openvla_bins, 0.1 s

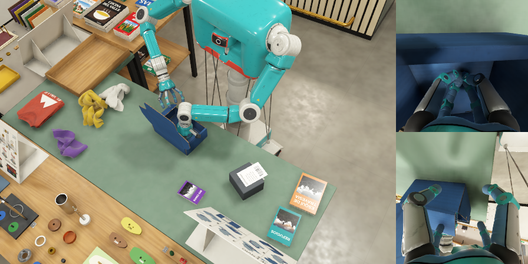R -131 -150 1858, 32 92 23, 93 -25 -28, 97, tips 0 -55 123, 55 0 123, 0 55 124, -64 0 122. L -67 32 1792, -4 58 82, 4 82 -57, 0, tips 0 4 123, 6 0 123, 0 -5 123, -6 0 124. Base. Camera 1501, -8 -56 -82

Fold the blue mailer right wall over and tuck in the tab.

129 130 128 124 123 141 192 128 128 128 128 128 128 128 128 128 128 128 128 128 128 128 128 128 128 0 128 128 128 128 128 128 128 128 128 128 128 128 128 128 128
